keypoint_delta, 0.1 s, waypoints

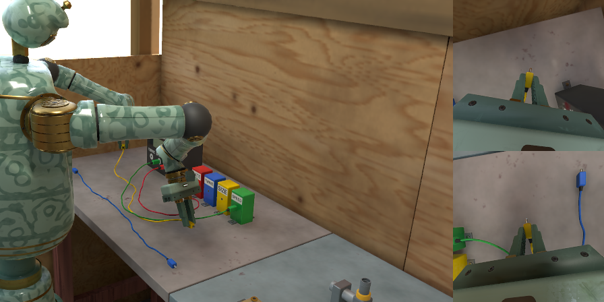R -69 699 1368, 30 91 -30, -70 0 -71, 14. L -371 676 1953, -6 91 42, 99 0 15, 14. Base. Camera 752, 2 33 94, 100 -6 0

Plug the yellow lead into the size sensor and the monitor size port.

R496494510499501505523501521 L509485471499501496526501505 B501500500
